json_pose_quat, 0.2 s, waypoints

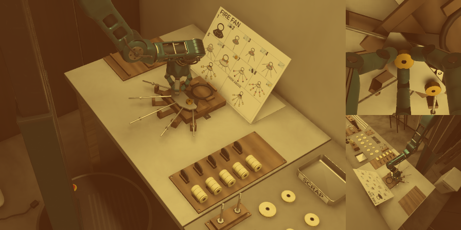R 421 124 64, 0 -1 -100, 63 -77 0, 20, tips 0 -18 151, 16 9 151, -16 9 151. Base. Camera 13 -1200 1324, 20 67 -71, 96 -27 1
{"arm": {"position": [0.421, 0.124, 0.064], "rotation": [0.002, 0.942, 0.335, -0.003], "gripper": 0.020, "thumb": [0.000, -0.018, 0.151], "index": [0.016, 0.009, 0.151], "middle": [-0.016, 0.009, 0.151]}, "base": [0.000, 0.000, 0.000]}

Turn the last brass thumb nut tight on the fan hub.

{"arm": {"position": [0.422, 0.124, 0.065], "rotation": [0.002, 0.997, 0.072, 0.001], "gripper": 0.006, "thumb": [0.000, -0.005, 0.145], "index": [0.000, 0.000, 0.142], "middle": [0.000, 0.000, 0.142]}}
